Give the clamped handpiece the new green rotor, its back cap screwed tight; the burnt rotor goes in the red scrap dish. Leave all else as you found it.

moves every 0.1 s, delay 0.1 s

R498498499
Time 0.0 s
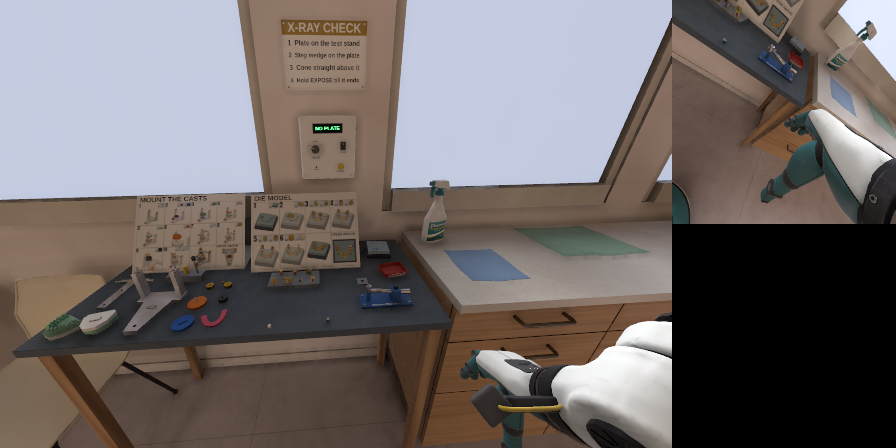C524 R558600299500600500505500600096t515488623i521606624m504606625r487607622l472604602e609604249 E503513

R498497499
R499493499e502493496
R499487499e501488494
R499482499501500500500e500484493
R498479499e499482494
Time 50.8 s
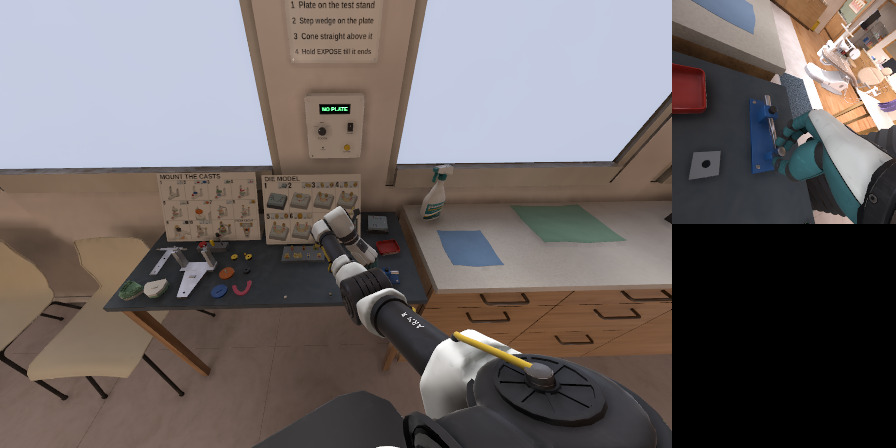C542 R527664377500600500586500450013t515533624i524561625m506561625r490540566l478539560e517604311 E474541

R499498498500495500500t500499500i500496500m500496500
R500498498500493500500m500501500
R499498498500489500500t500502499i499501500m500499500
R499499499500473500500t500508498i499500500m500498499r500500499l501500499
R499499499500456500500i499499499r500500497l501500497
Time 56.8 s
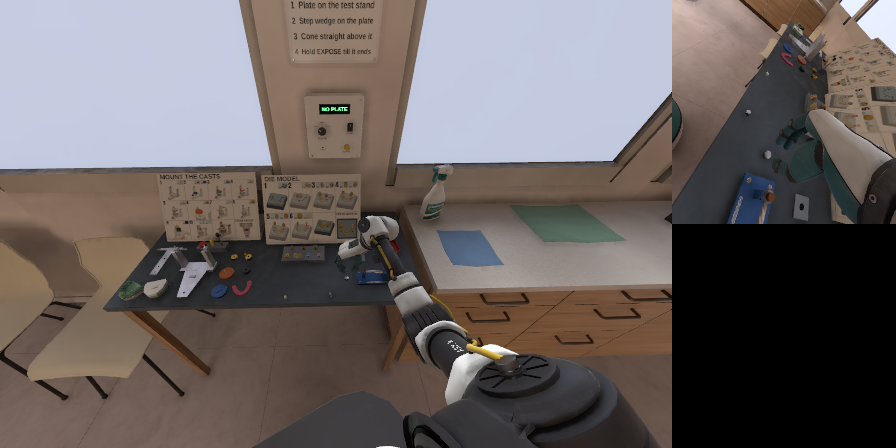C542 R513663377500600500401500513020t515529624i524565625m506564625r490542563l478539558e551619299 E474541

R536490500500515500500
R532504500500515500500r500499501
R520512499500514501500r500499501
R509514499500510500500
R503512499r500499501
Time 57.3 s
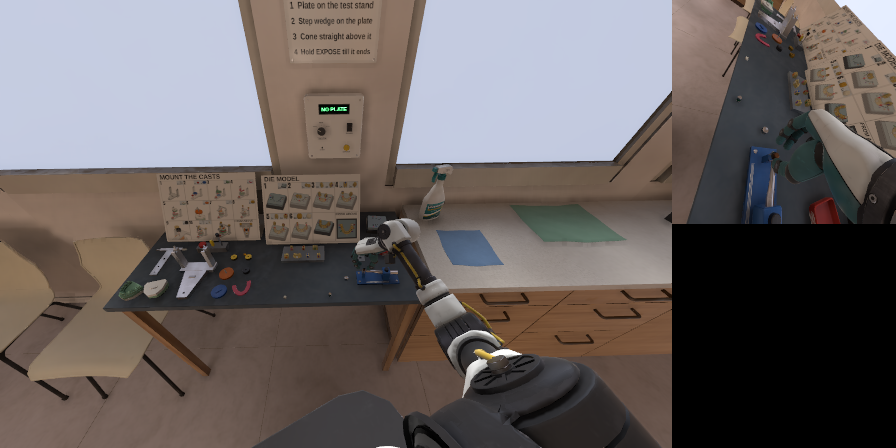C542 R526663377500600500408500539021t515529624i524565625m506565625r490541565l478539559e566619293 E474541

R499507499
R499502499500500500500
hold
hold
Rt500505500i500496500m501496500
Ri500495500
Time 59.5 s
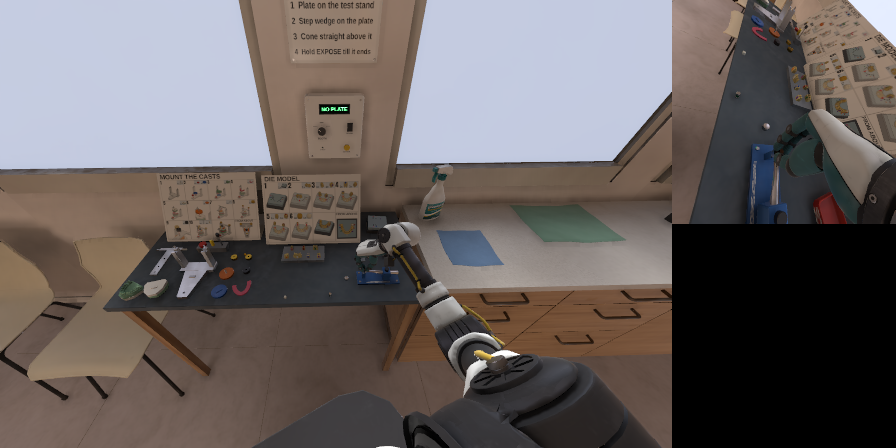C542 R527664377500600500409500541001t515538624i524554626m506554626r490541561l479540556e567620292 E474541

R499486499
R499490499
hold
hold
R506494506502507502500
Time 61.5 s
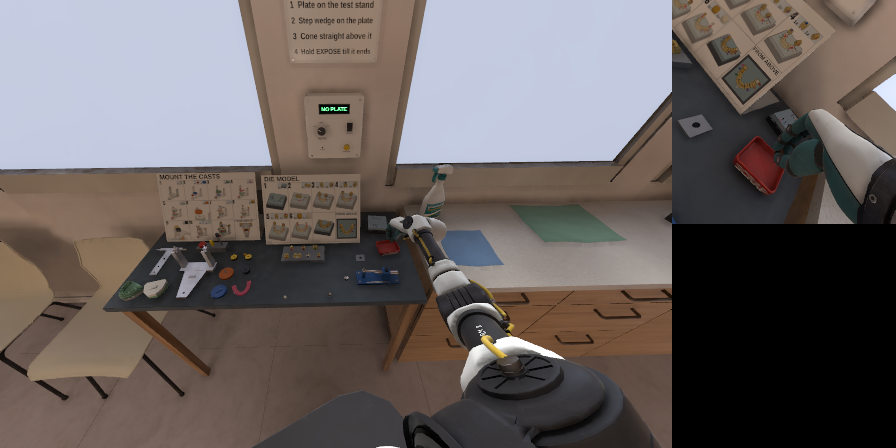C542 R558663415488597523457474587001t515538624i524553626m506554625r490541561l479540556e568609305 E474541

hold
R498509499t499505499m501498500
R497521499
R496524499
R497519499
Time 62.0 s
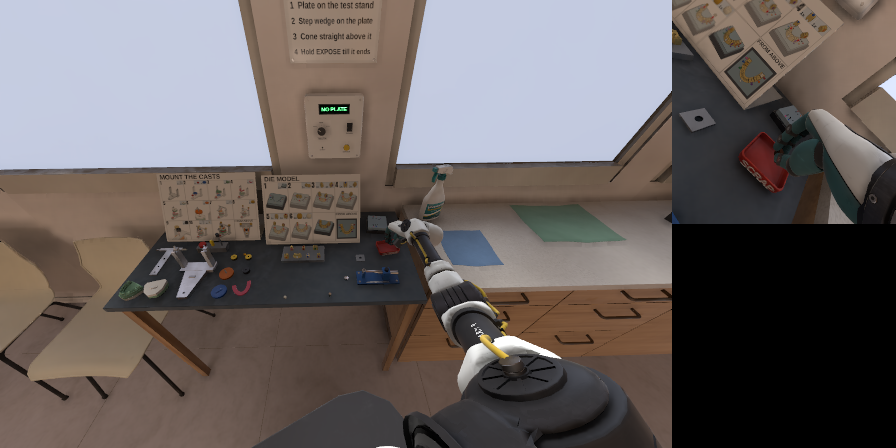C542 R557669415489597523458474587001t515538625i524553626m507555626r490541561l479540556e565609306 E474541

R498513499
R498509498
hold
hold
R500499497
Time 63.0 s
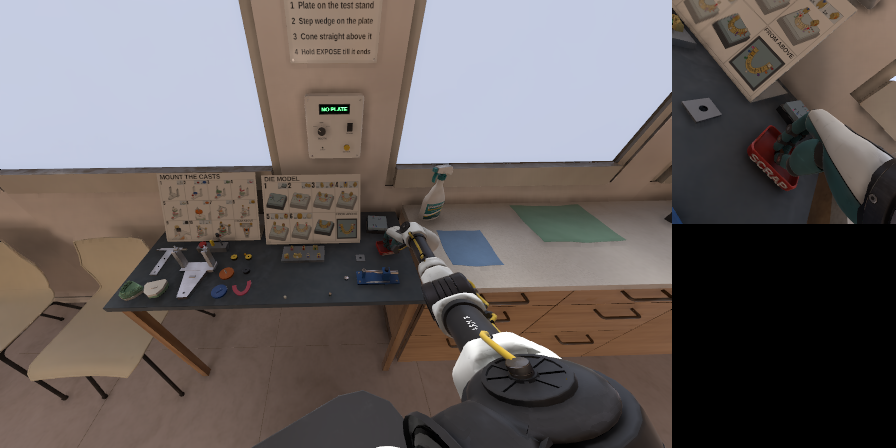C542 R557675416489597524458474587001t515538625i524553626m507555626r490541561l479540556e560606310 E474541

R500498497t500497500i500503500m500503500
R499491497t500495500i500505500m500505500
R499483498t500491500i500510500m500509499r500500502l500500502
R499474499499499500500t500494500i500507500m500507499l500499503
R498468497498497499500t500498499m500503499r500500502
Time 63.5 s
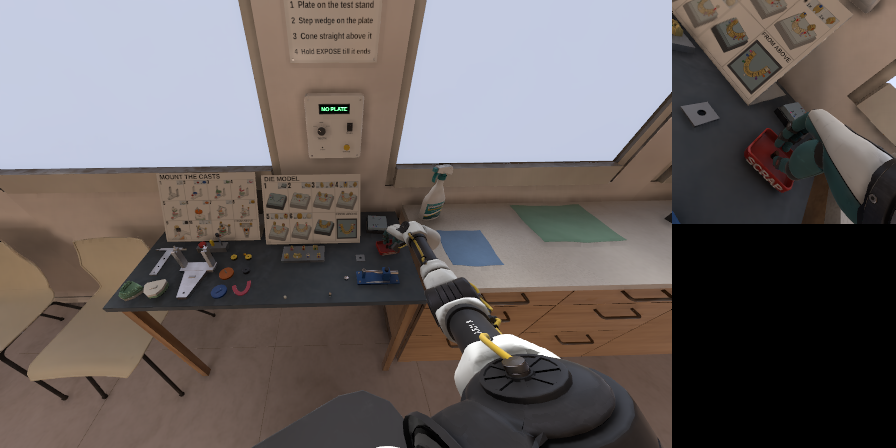C542 R557672415489597523457474587015t515531625i524561626m507562626r490541563l479540557e562608308 E474541

R493461492497497498500r500500502
R487459486497497498500t500501500i500499500r500500502l500500501
R475471475497496498500
R465487466497496498500r500500501
R459497461497496498500
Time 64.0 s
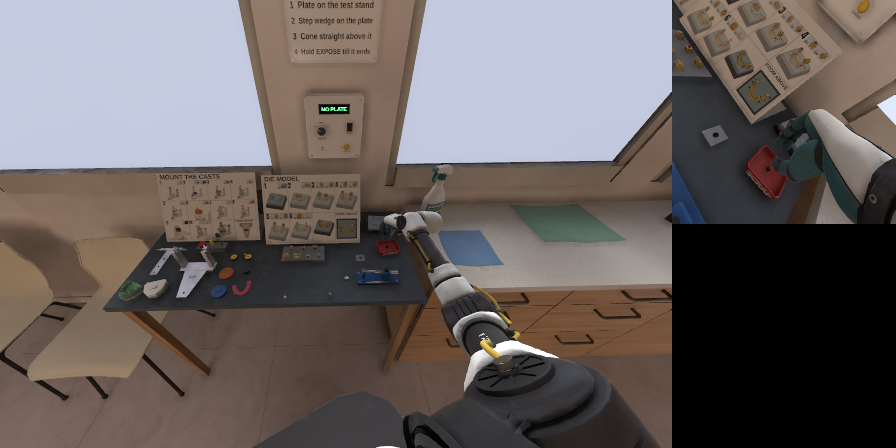C542 R549655408491598518451480585017t515531625i524563626m507564625r490541565l478539559e570611301 E474541

R459499461497496499500
R459499461496496499500
R460499461496496498500
R460499461497497498500
R460499461497497498500
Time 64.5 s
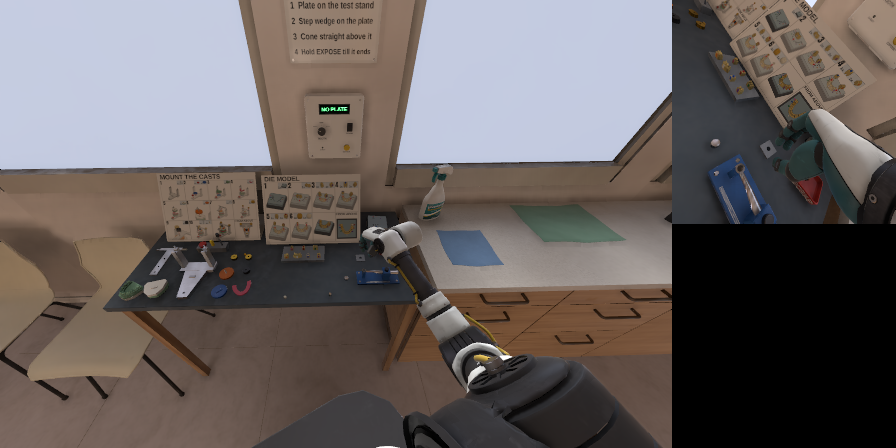C542 R528655387494599512445487583017t515531625i524562626m507564625r490540566l478539559e568622287 E474541

R459499461497496498500
R460499462496496498500
R459498462496496499500
R460501462497496498500
R466512467497496498500
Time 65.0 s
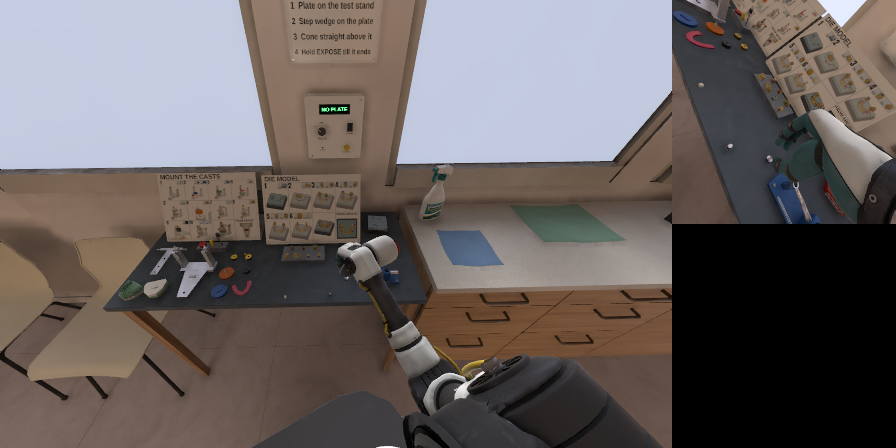C542 R507655367496600506440493580017t515531625i524562626m507564625r490540566l478539559e551632275 E474541

R472524473496496498500
R484532485496496498500
R494532495497497498500
R500520500
hold
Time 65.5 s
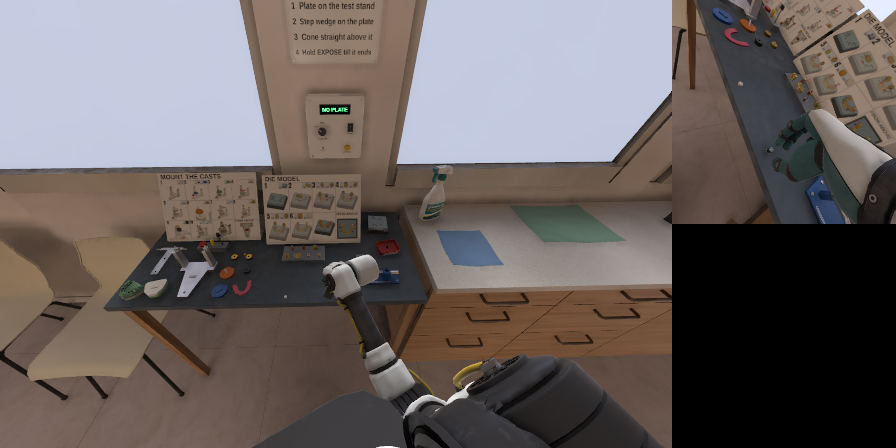C542 R498669357500600500435500576017t515531625i524562626m507564625r490540566l478539559e537635266 E474541

hold
R498498499
R498500499t500499500i500501500
R494506501500499500500
R491512503
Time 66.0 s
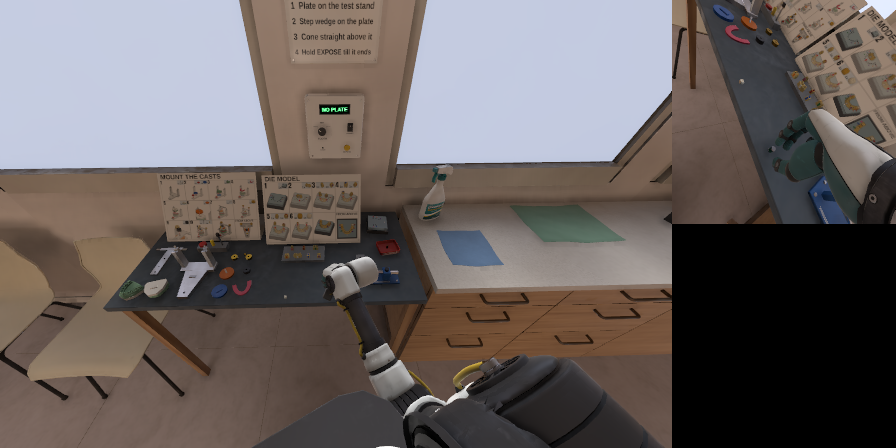C542 R498671358500600500435500576018t515531625i524563626m507564625r490540566l478539559e537635265 E474541

R493514502
R497513501
R499507499
hold
hold
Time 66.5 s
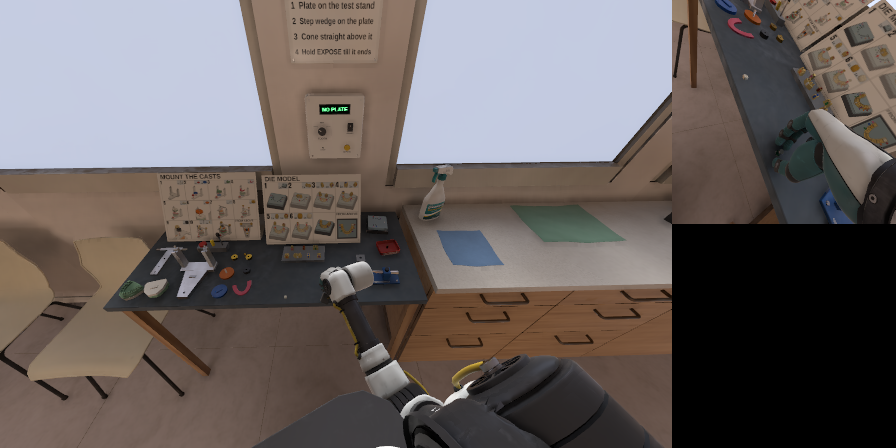C542 R496677358500600500434500575018t515530625i524563626m507564625r490540566l478539559e535635266 E474541

hold
Rt500506500i500494500m499495500
hold
Rt500506500i500494500m500495500
Rt500506500i500493500m500495500
Rt500505500i500494500m500495500
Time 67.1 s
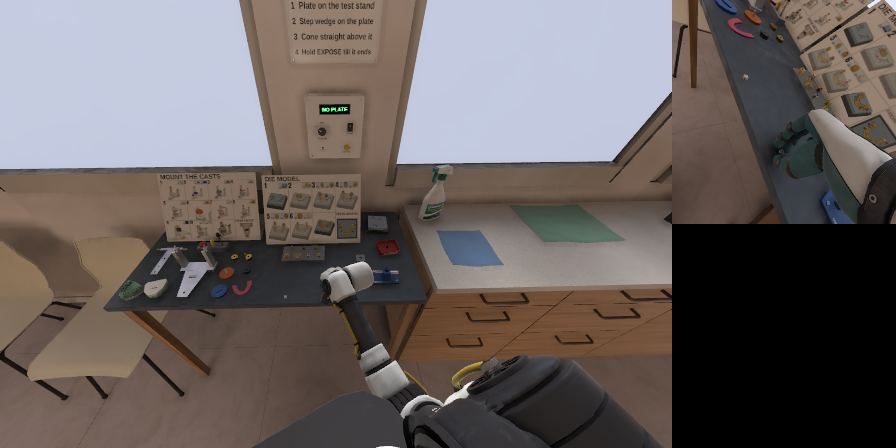C542 R496677358500600500434500575008t515536625i524558626m506559625r490540566l478539559e535635265 E474541

Rt500506500i500494499m500495500
Rt501504499i499496499m500499500
Rt501507497i499496498m500498498r500500498l501500499
Rt501506497r500500497l501500498
Rl501500497
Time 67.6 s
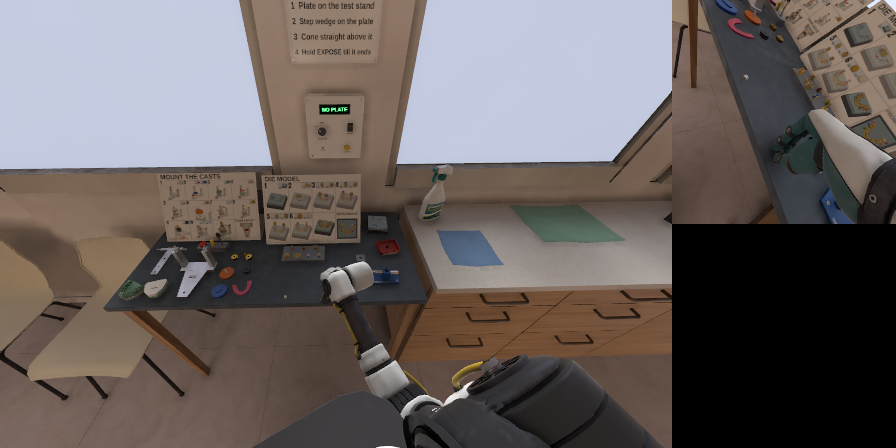C542 R496677358500600500434500575000t515539625i524553626m506556626r490540565l479539559e535635266 E474541

Rt501505499i499497499r500500497
hold
Rr499501498l500501498
R499498500
R499493500
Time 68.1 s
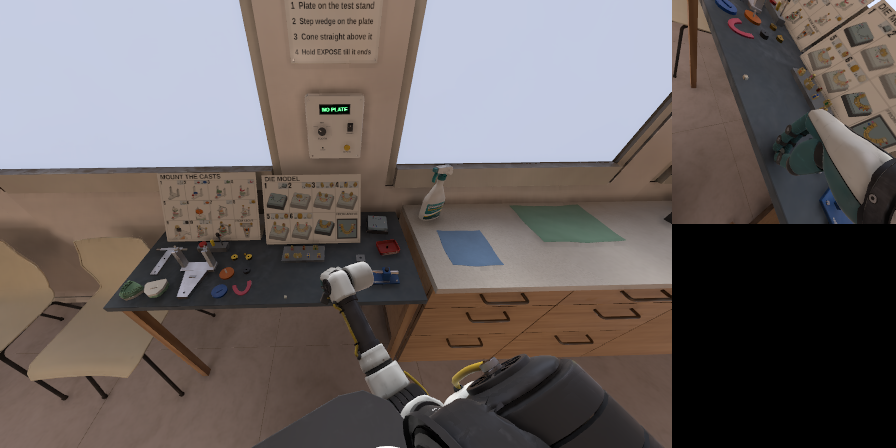C542 R496677358500600500434500575000t515539625i524552626m506556625r490541561l479540556e535635265 E474541

R499487499
R500480499
R500474500
R502465502
R507459505
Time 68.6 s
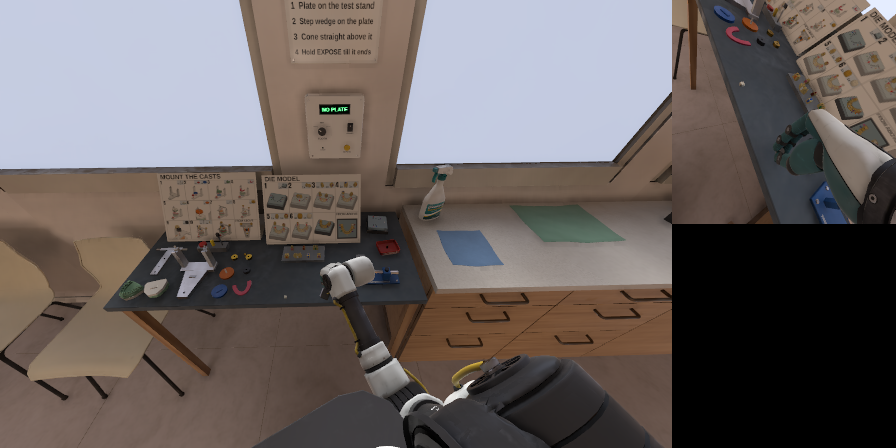C542 R496669358500600500434500575000t515539625i524552626m506556625r490541560l479541555e535635267 E474541

R522469512
R536483520
R543493525
R543497526
R542499525
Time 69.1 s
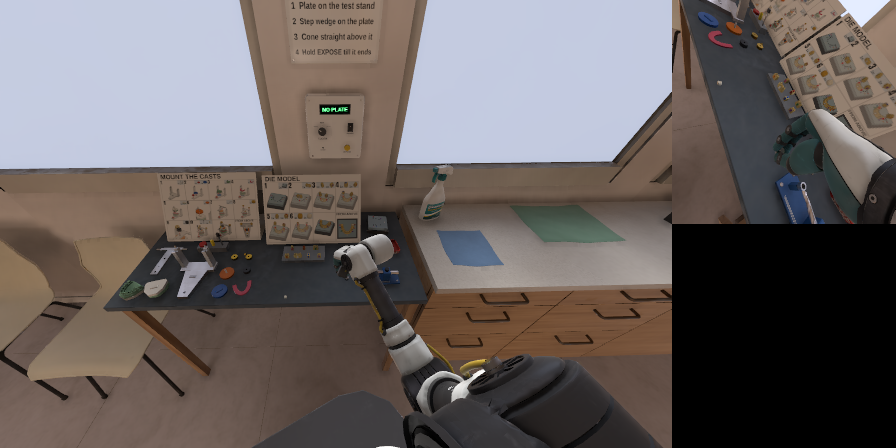C542 R509657366500600500434500575000t515539625i524552626m506556625r490541560l479541555e551631277 E474541

R538502522
R528509515
R516514508
R506510502
hold
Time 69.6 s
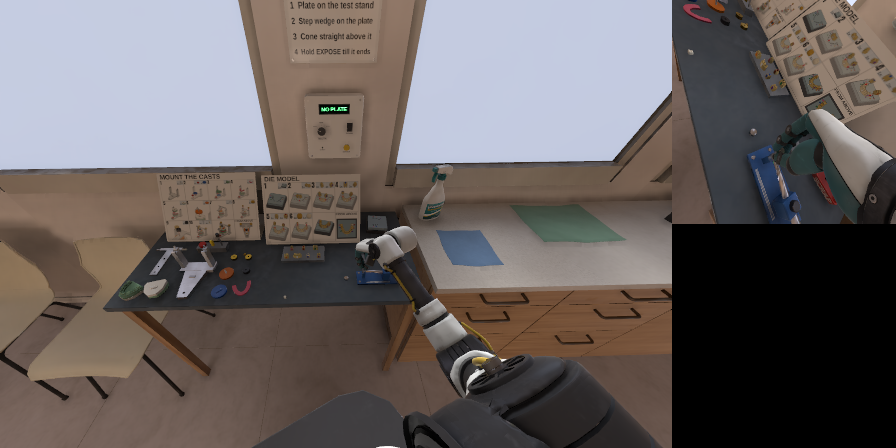C542 R526661376500600500434500575000t515539625i524552626m506556625r490541560l479541555e566624284 E474541

hold
hold
R500501500
R500503500
R499503500
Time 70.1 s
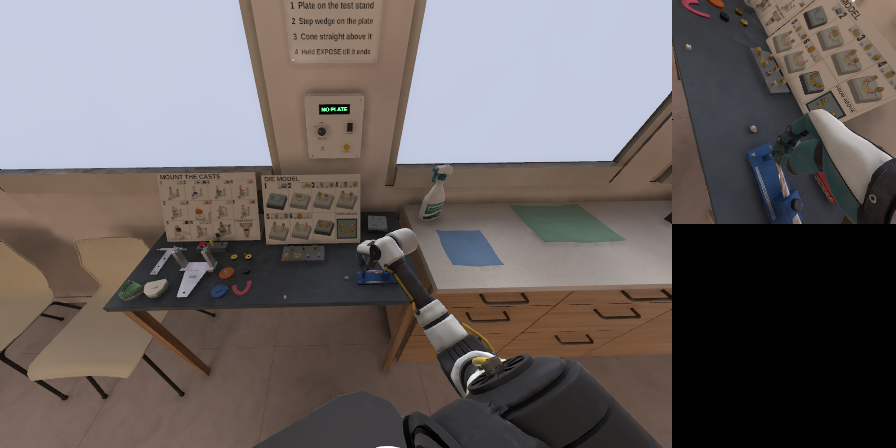C542 R527662377500600500434500575000t515539625i524552626m506556625r490541560l479541555e566624284 E474541

R499502499
R499501499
R499501499
R499501499
R499502499
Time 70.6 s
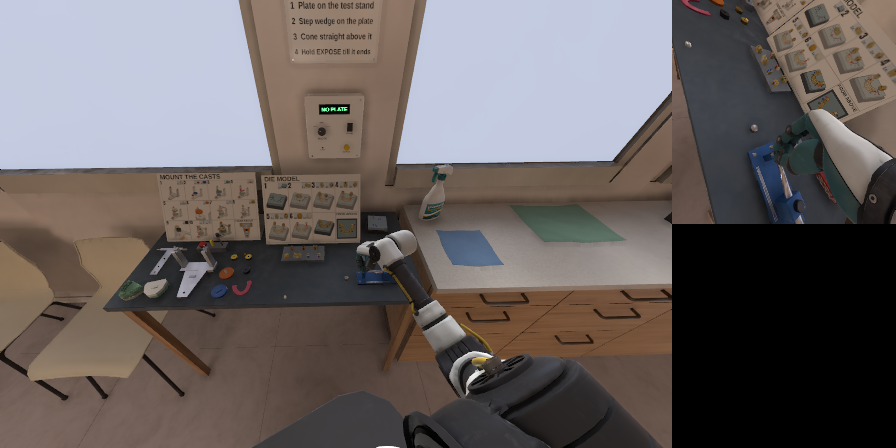C542 R527664377500600500434500575000t515539625i524552625m506556625r490541560l479541555e566625284 E474541

hold
Rt500505498m500499500
hold
hold
R500497499
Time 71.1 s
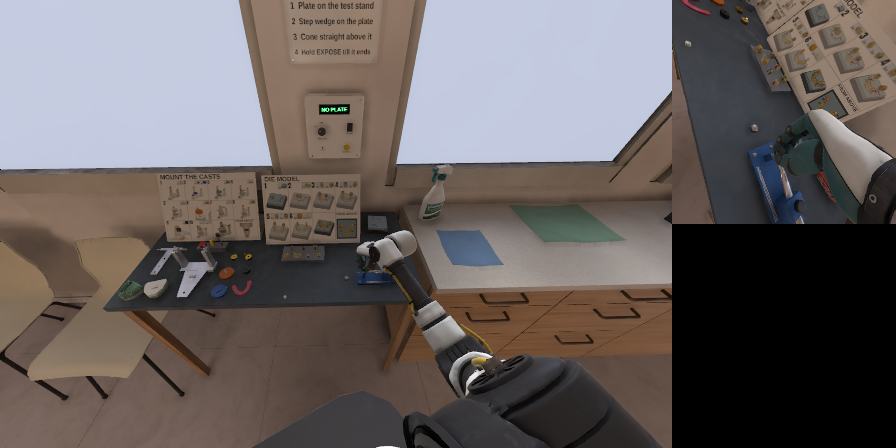C542 R527664377500600500434500575000t514539624i524552625m506556625r490541560l479541555e565625284 E474541

R500495499
R500495500
R500497500
R500499500
R499501499
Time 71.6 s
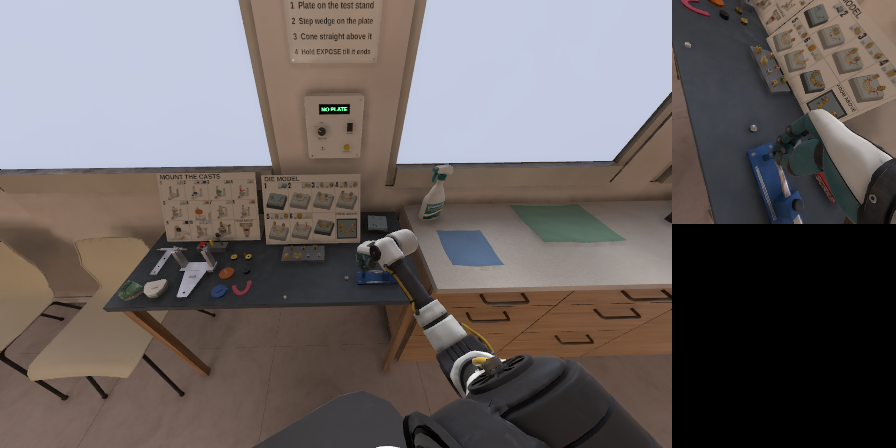C542 R527663377500600500434500575000t514539624i524552625m506556626r490541560l479541555e566624284 E474541

R499502499
R499502499
hold
hold
R500497499
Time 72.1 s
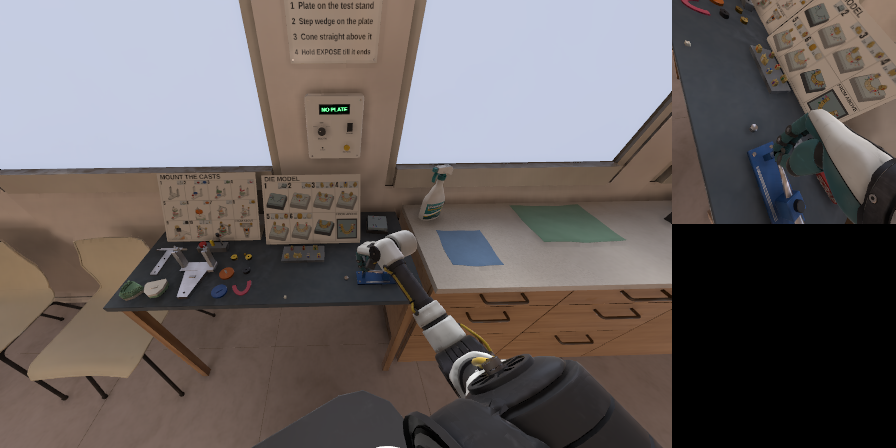C542 R527664377500600500434500575000t514539624i524552625m506556625r490541560l479541555e566625284 E474541

R500495499
R498495498
R497497497
R497499498
R498501499
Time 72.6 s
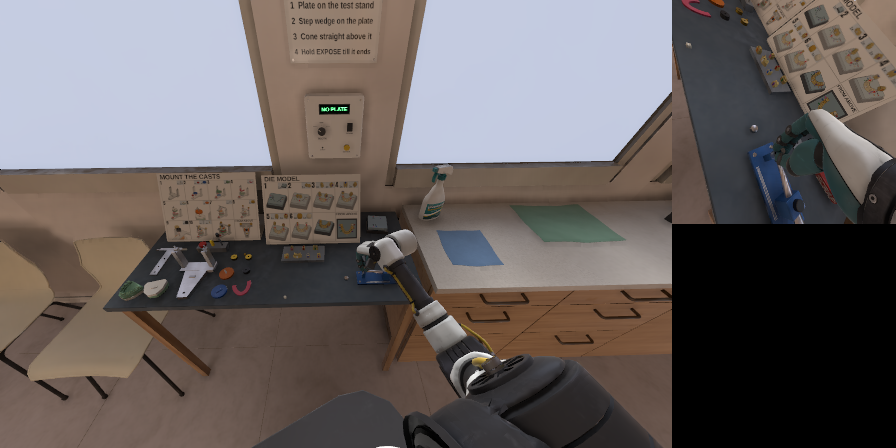C542 R527663377500600500434500575000t514540624i524552625m506556626r490541560l479541555e566625284 E474541

R499502499
R499502499
hold
hold
R500497499
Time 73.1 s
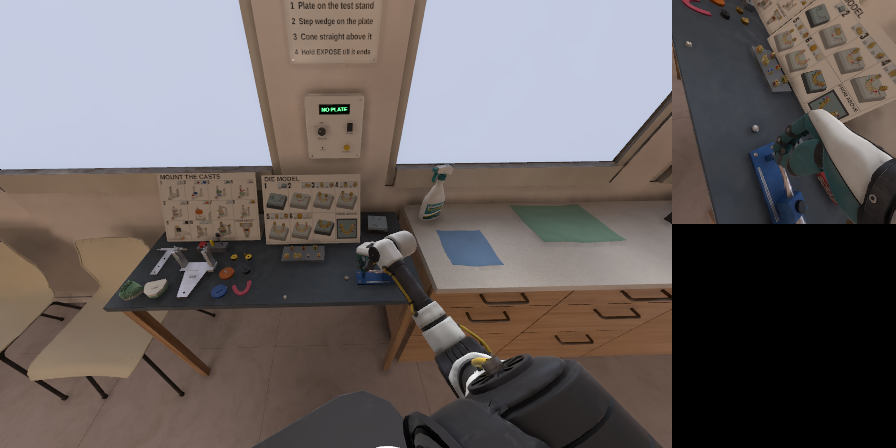C542 R526664377500600500434500575000t514539624i524551625m506556625r490541560l479541555e565625284 E474541

R500495500
R499495501t502504499m500497499
R499497501
R499499500
R499501500
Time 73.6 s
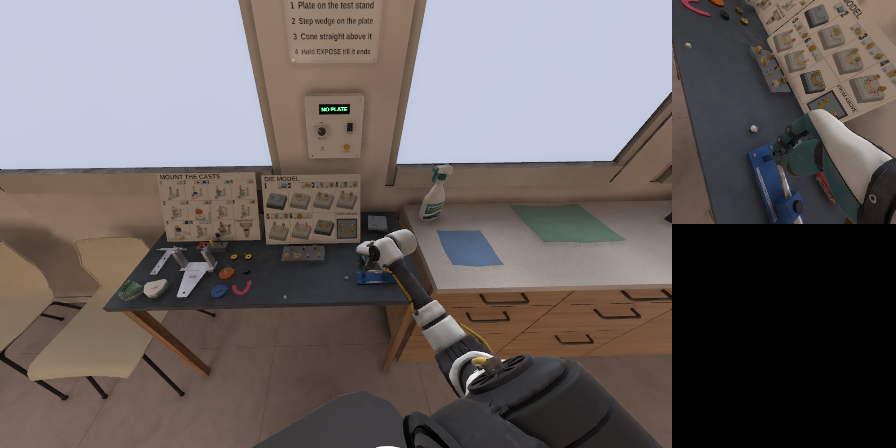C542 R527663377500600500434500575000t515539624i524552625m506556626r490541560l479541555e565625284 E474541

R499502500
R499502499
hold
hold
R500497499
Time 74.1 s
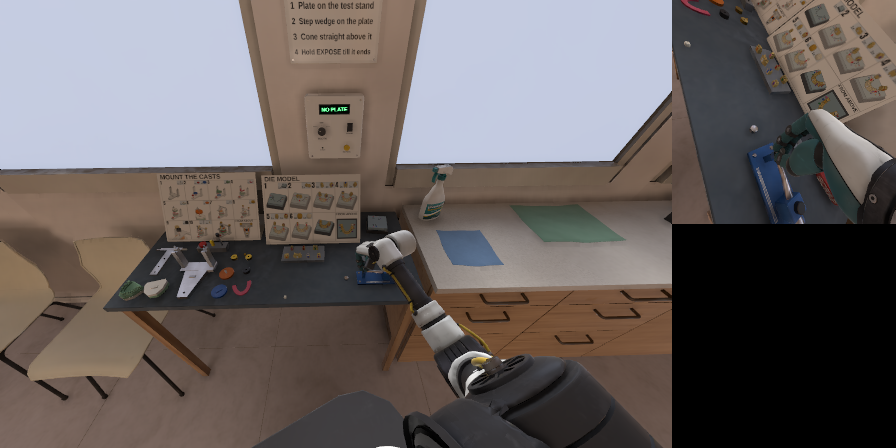C542 R526664377500600500434500575000t515539624i524552625m506556625r490541560l479541555e565625284 E474541

R500495499
R500495498
R501497497
R501499497
R500501498
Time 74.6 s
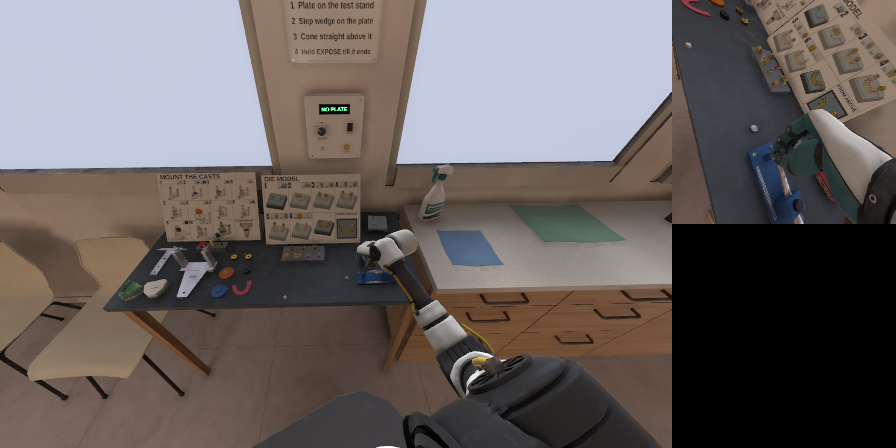C542 R527663377500600500434500575000t515539624i524552625m506556626r490541560l479541555e566625284 E474541

R499502499
R499502499
hold
R499500499
hold
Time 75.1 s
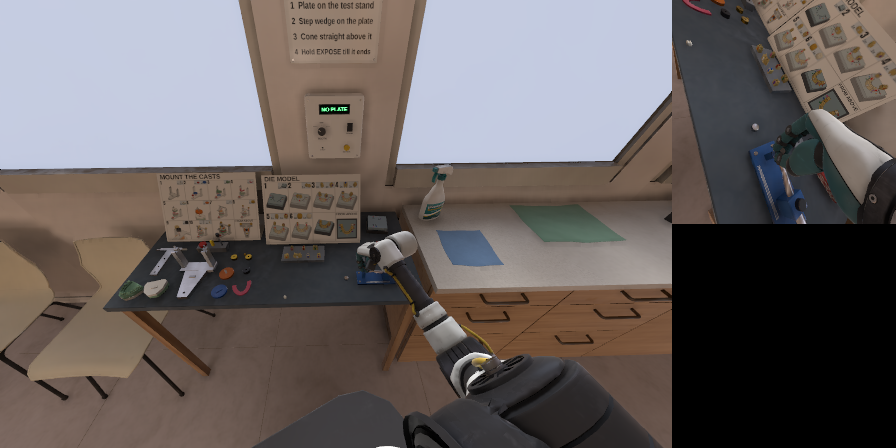C542 R527665376500600500434500575000t515539624i524552625m506556625r490541560l479541555e566625283 E474541

hold
Rt500502500i500499500m500499500
R500500499t500501500i500499500m500499500
Rt500498500i500502500m500502500
R500501499t500496499i500505500m500505500
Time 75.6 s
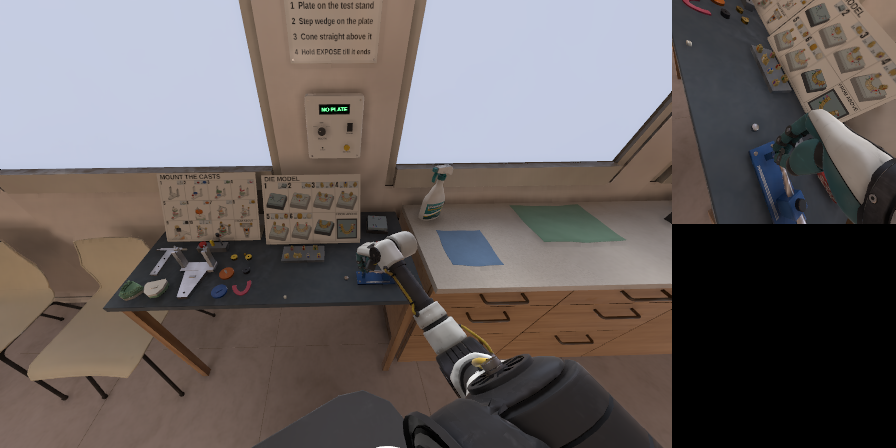C542 R527665377500600500434500575000t515538625i524552626m506556625r490541560l479541555e566625283 E474541

R499500500t500489499i501514500m500512500r500500501l500500501
R499497500t500489500i501515500m500515501r500499503l500500502
R499490500500498500500t500493500i499510499m500514501r500499504
R497483499500495500500i499503500m500502500l500500502
R491483500500489500500m500497500r500500502
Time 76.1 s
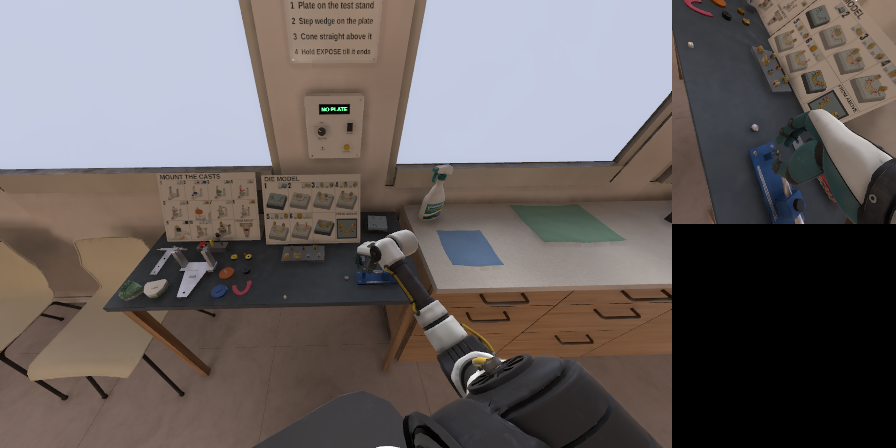C542 R527663377500600500433500574027t515527624i524567625m506571625r490540564l478540557e566624284 E474541

R484487500500484500500m500495500r500500502l500500501
R479492501500481500500
R478497501500480500500m500499500l500499501
R479503501500480500500
R481507500500481500500
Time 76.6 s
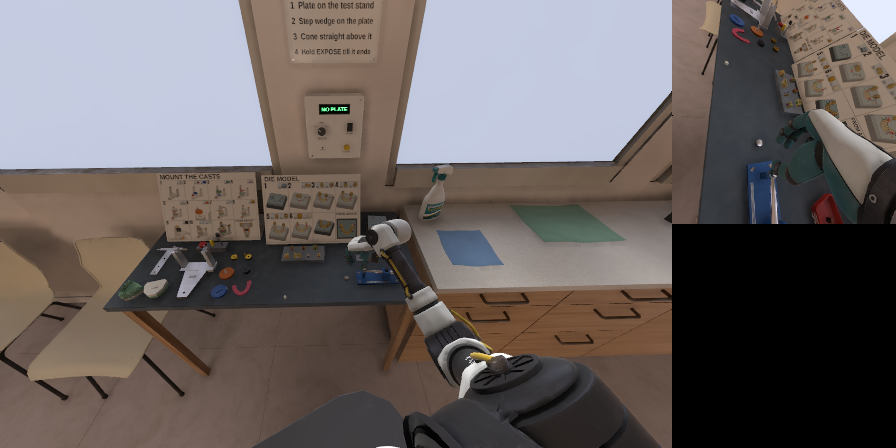C542 R518659377500600500413500550025t515527624i524567626m506566625r490540566l478540558e561623290 E474541

R486513500500481500500l501500501
R491517500500481500500
R496519499500481500500l501500501
R498518498500482500500
R500510498500488500500
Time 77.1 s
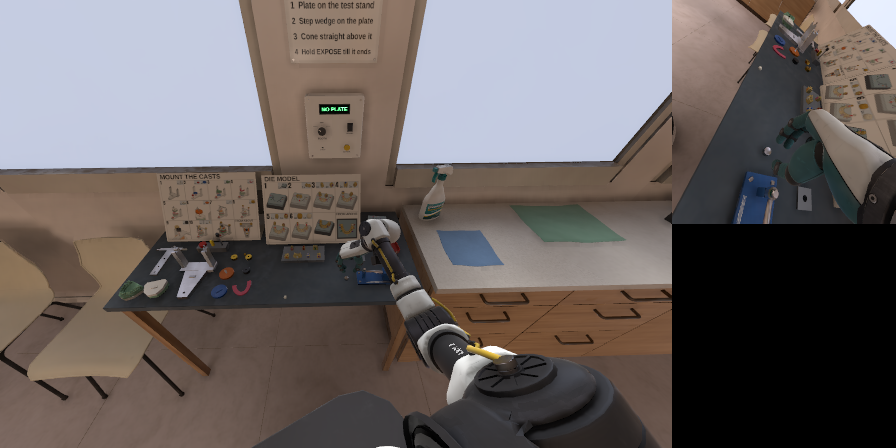C542 R513668377500600500401500517025t515527624i524567626m506566625r490540566l479540559e552620298 E474541

R500502499
hold
hold
hold
hold
R495508498
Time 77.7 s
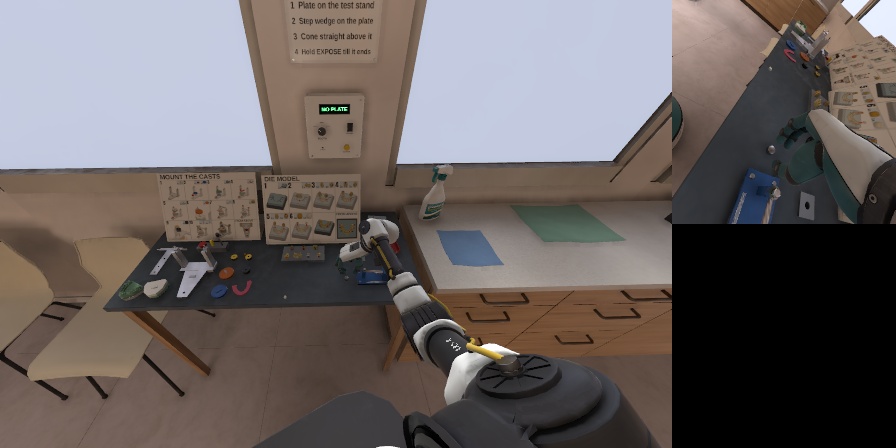C542 R513670377500600500400500509025t515527624i524567626m506566625r490540566l479540560e550619300 E474541

R491516496
R492517496
R497513498
R500506499
R500501498
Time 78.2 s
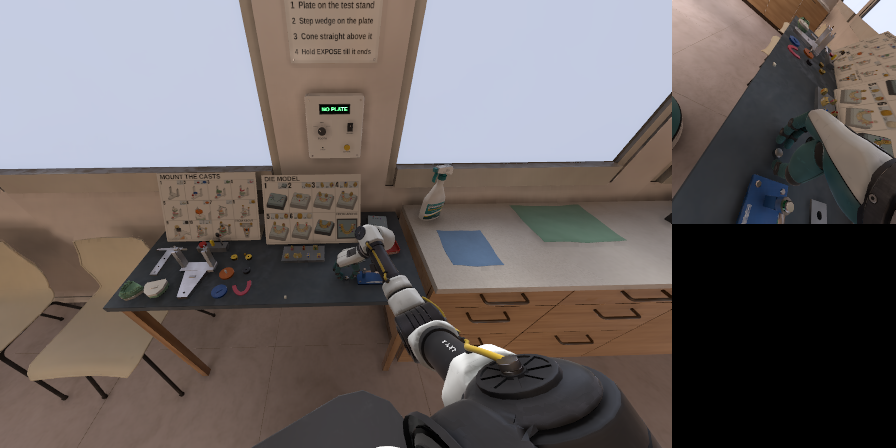C542 R511677377500600500400500510025t515527624i524567626m506566625r490540566l479540560e546620300 E474541

hold
Ri499500500
Rt501504500i500495500m500495500
hold
R500499499t500504500i500494500m500495500
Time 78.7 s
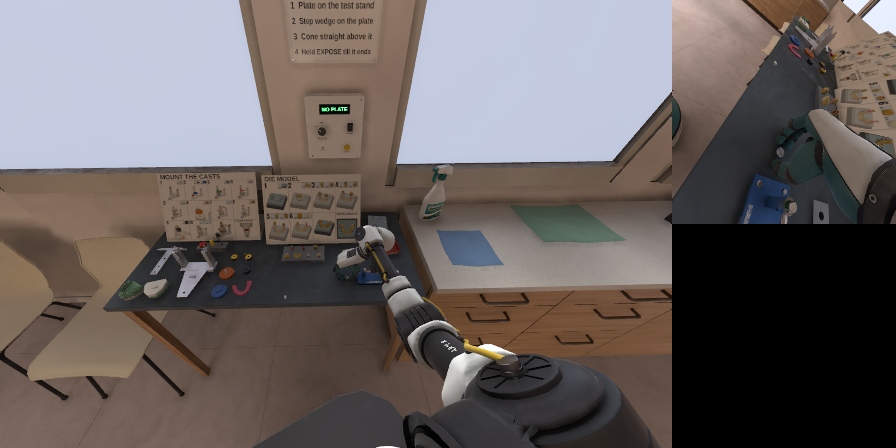C542 R511677377500600500400500510020t515529624i524565626m506564625r490540566l479540560e546620300 E474541

Rt500503500i500494500m500495500
Rt500503500i500494499m500495500
Rt500503500i500493499m500495500
Rt500501500i499494500m500495500
Ri499499500m500499500
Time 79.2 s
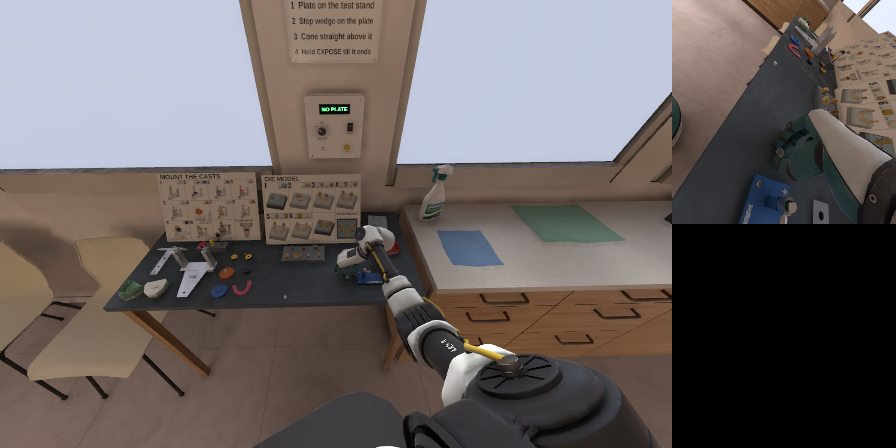C542 R511677377500600500400500510010t515532624i525558626m506557626r490540566l479540560e546620300 E474541

Rt500505499i499498499m500499499r500500499l500500499
Rt501507498r500500497l500500497
Rt501508498i499496499m500497499
Rr500500497l501500498
Rt500506499r500500497l501501498
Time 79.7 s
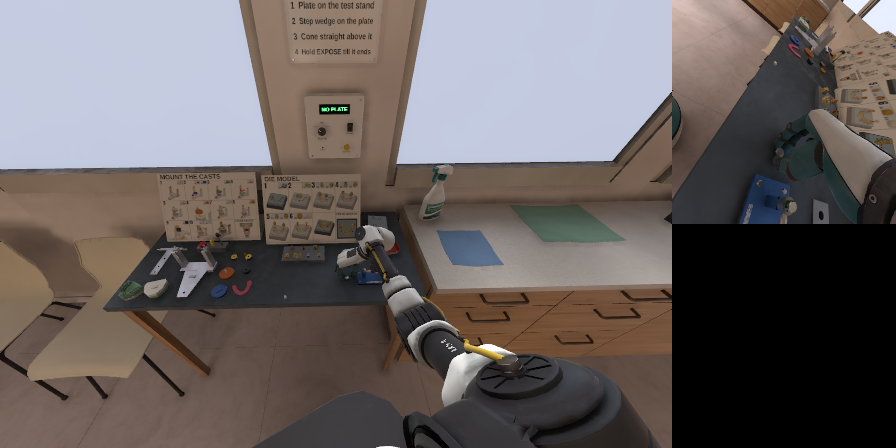C542 R511677377500600500400500510008t515533624i524558626m506556625r490540563l479540557e546620300 E474541

Rl500500498
hold
R499498499501499500500r500501498l500500498
R500493499501496500500
R500485499500492500500
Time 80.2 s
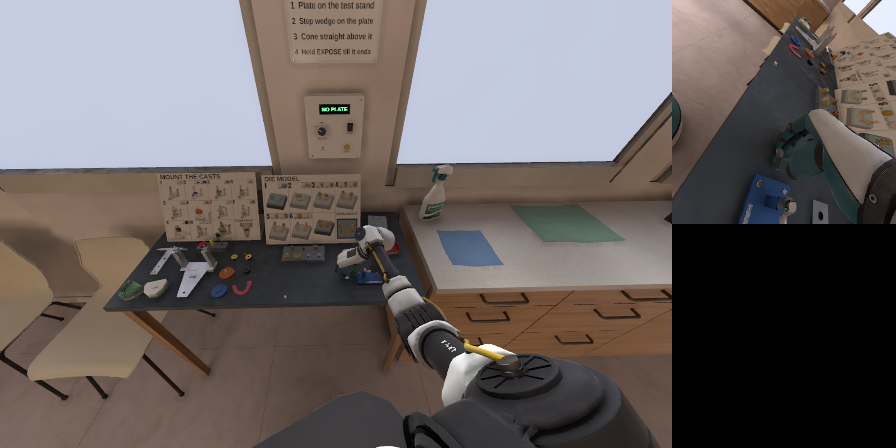C542 R511677377500600500400500508008t515533625i524558626m506556626r490540560l478540554e546620300 E474541

R499475500500487500500
R499470499500483500500
R500468499500481500500
R503469499500481500500
R511473499500481500500
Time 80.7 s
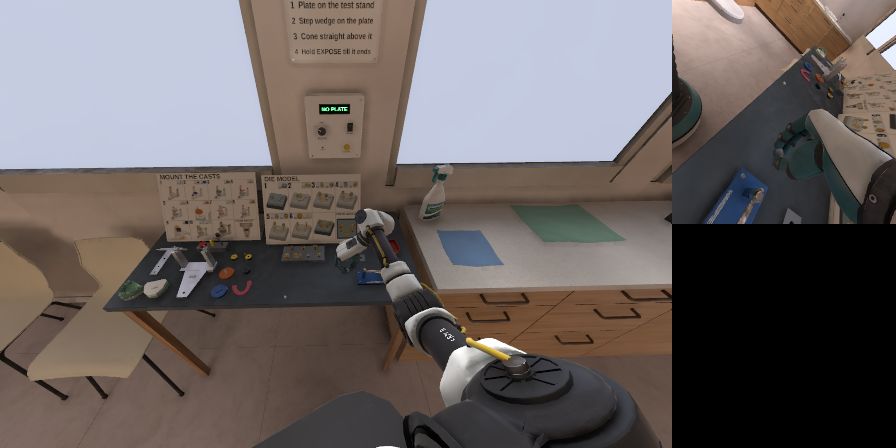C542 R511664377500600501402500480008t515533625i524557626m506556626r490541560l479540553e545615305 E474541

R520480499500481500500
R526488499499481500500
R528496500499481499500
R524504500500482499500
R517509499500484500500
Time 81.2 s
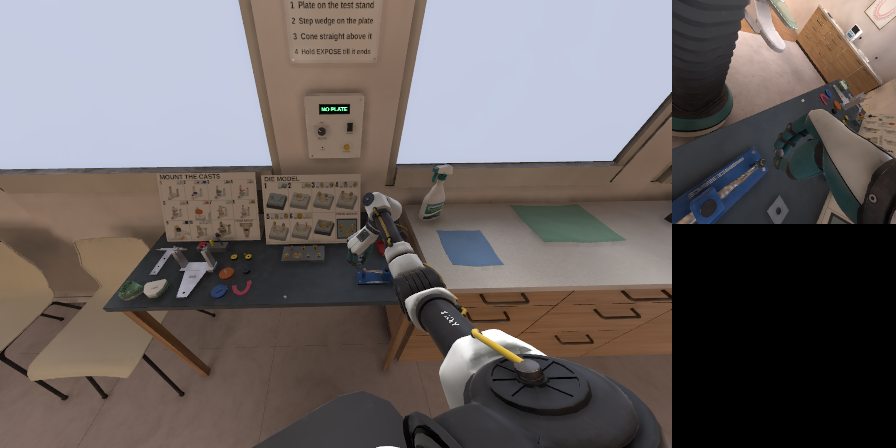C542 R523658377500600500415500448008t515533625i524557626m506556626r490541560l479540553e545606314 E474541

R509507498500490500500
R503501498
hold
hold
hold
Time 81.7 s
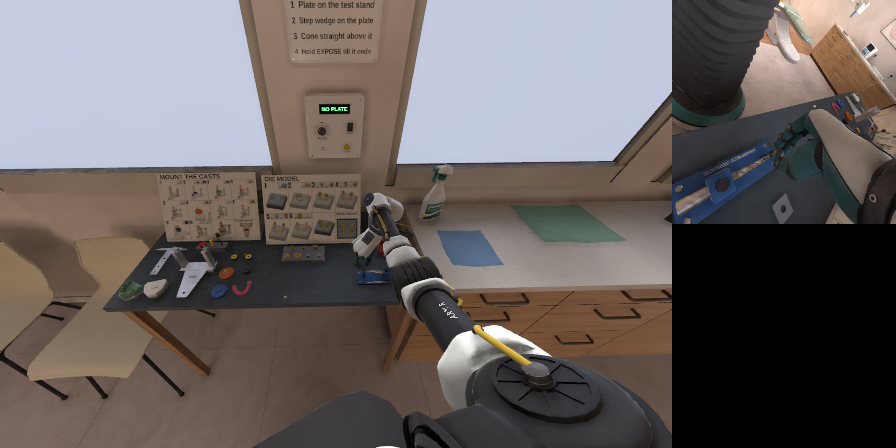C542 R527661377500600500421500438008t515533625i524557626m506556626r490541560l479540553e543602317 E474541

hold
R499498498
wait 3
R499500498
R499502498
R499503498
R500503498
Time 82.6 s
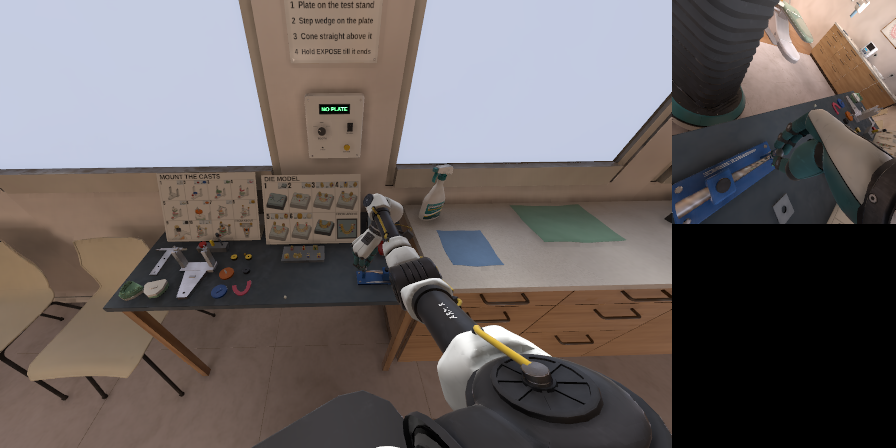C542 R527662377500600500421500438008t515533625i524557626m506556626r490541560l479540553e543602317 E474541

R500503498
R500502498
hold
hold
R500499498500507500500
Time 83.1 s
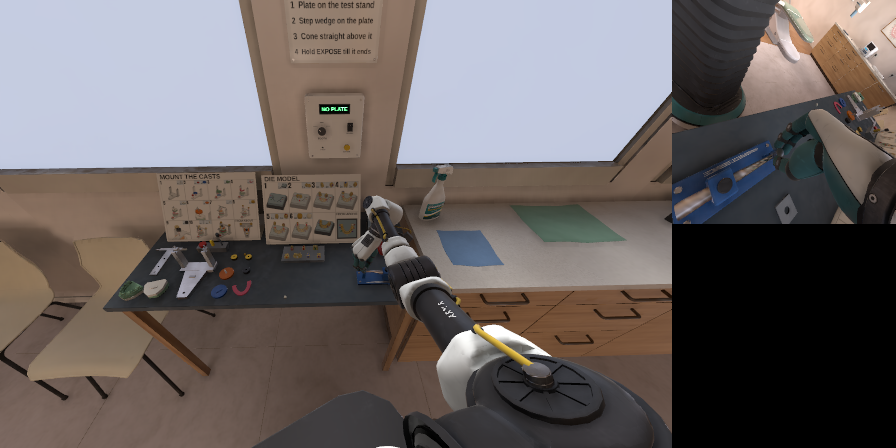C542 R527664377500600500421500438008t515533625i524557626m506556626r490541560l479540553e542601318 E474541

R501499498500517500500
R502499498500529500500
R502499498500537500500
R501499498500544500500
R501499497500549500500t502505498r500501499
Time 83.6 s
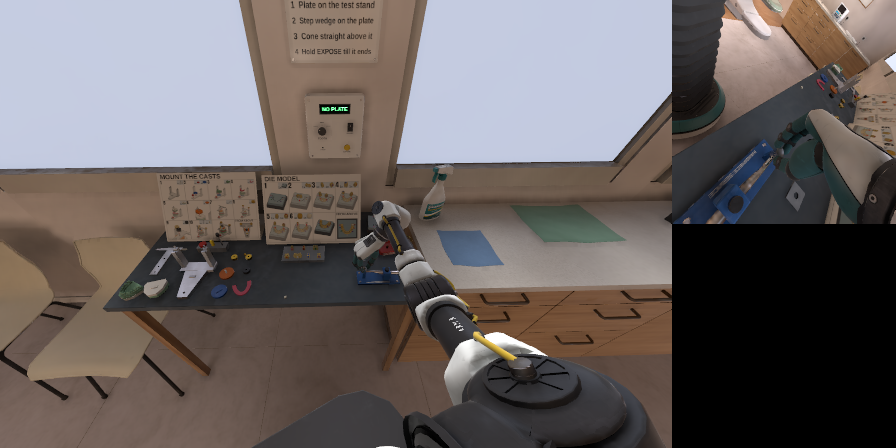C542 R527664377500600500404500472008t514534624i524558626m506556626r490541560l479540553e554610309 E474541

R500499497500552500500
R500500497501551500500
R499500497501551501500
R499499497501551501500
R499499497500551500500
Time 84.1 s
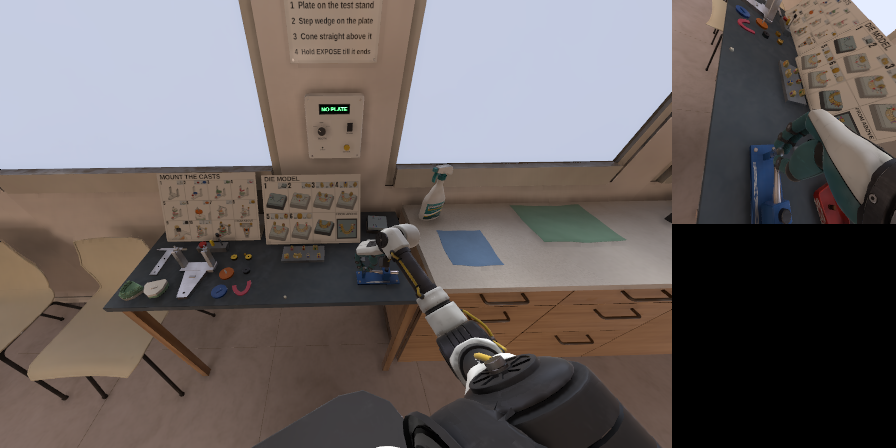C542 R527664377500600500419500558008t515534624i524558626m506557626r490542559l479540553e567622288 E474541

R499499498500552500500
R499500498500554500500
R498499498500553499500
R498499498500553499500
R498500498500553499500
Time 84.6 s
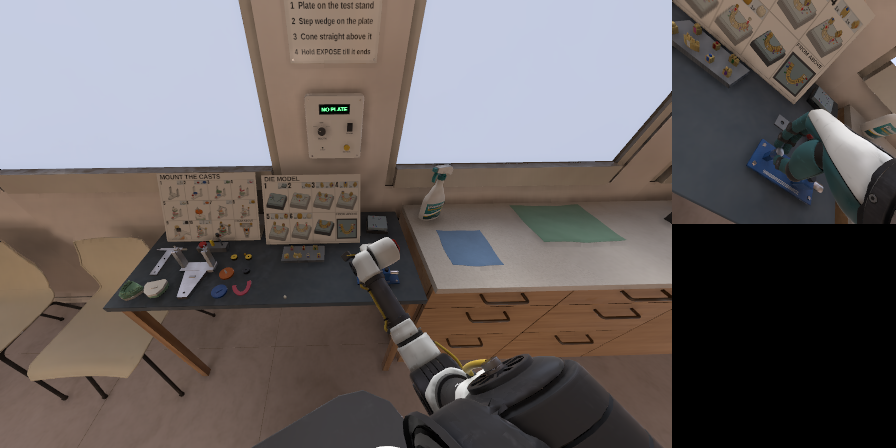C542 R527664377499600500501500600008t515534624i524558626m506556626r490542559l479540553e549631277 E474541

R498500499500554499500
R498499499500554499500
R498499499500553499500
R498499499500553499500
R498499500500554500500
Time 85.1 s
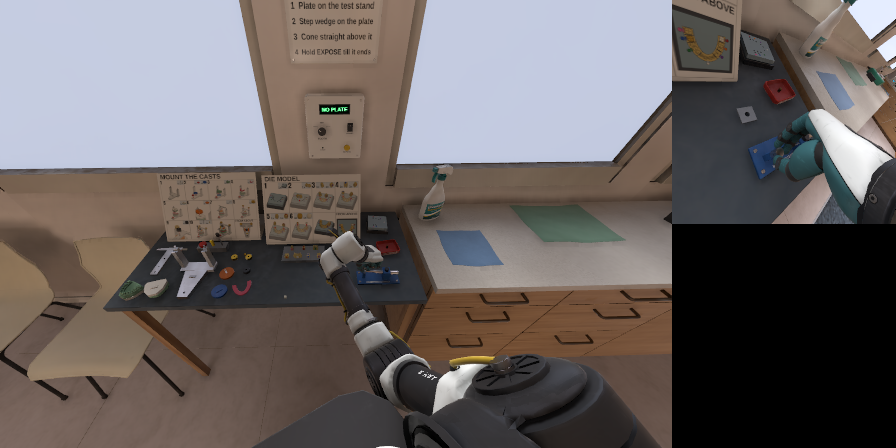C542 R527664377499600500583500556008t515534624i524558626m506556626r490542559l479540553e527628286 E474541

R499499500500554500500
R499499500499553500500
R499499500499549500500
R499498500500544500500
R499498499500528500500
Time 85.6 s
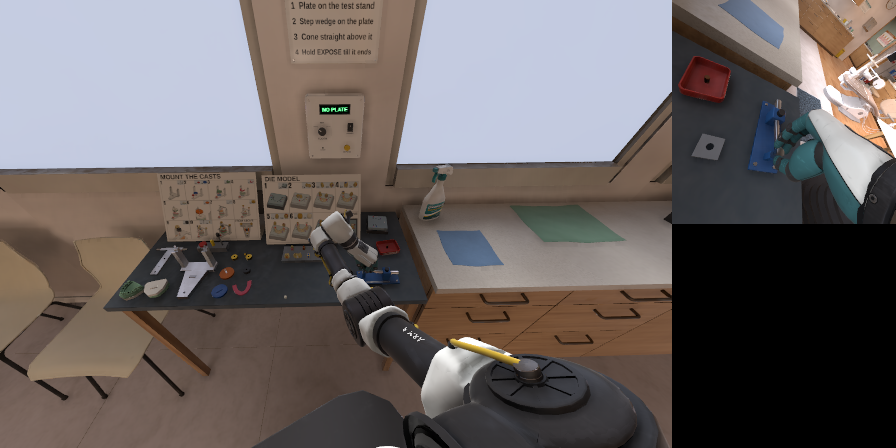C542 R527664377500600500594500466008t515534624i524558626m506556626r490542559l479540553e518610307 E474541

R500498499500511500500
hold
hold
R499499499500499500500t502504500i500497499
R499499500500498500500t501501500i500499500m500499500
